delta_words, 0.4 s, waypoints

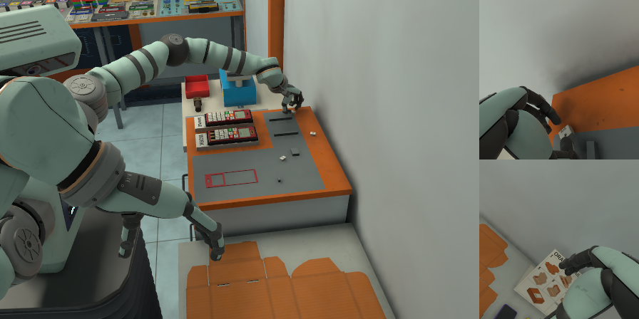R -91 358 318, 0 100 0, 100 0 3, 81, tips 13 -10 103, 18 89 104, 3 90 105. L 148 739 1243, 3 100 -4, -75 0 -66, 11, tips 15 -23 91, 15 -56 92, 5 -37 62. Base. Camera 1666, -2 60 80, 100 4 0

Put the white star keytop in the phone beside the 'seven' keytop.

R near 1 tipaway 0 L down 2 ccw 1 close 1t500498500i500501500m500500500 B500499500
